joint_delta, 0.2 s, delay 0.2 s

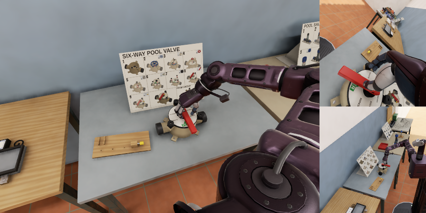R joints 74 92 -95 100 125 -55 -77, 361 -376 974, 0 -1 -100, 39 92 -1, 35, tips 13 16 104, 20 63 106, 6 62 105, -9 34 55, -18 33 49. Torso joints 743. Base. Camera 114 -52 1462, 53 -40 -75, -61 -79 0

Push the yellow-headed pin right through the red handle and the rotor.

R478627427762295711796499t500500500i500500500m500500500r500500500l500500500 T499 B500500500
